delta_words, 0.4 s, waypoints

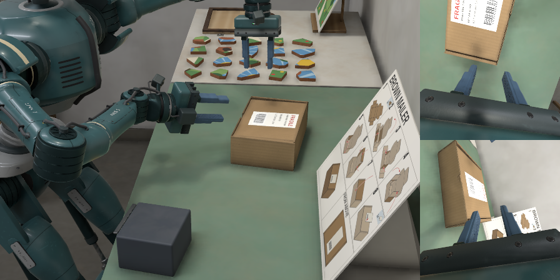R 17 671 1408, 91 21 37, 25 -97 -8, 40. L 117 645 1619, 3 99 -15, -97 7 25, 50. Base. Camera 814, 0 47 88, 100 1 0

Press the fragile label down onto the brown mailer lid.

done
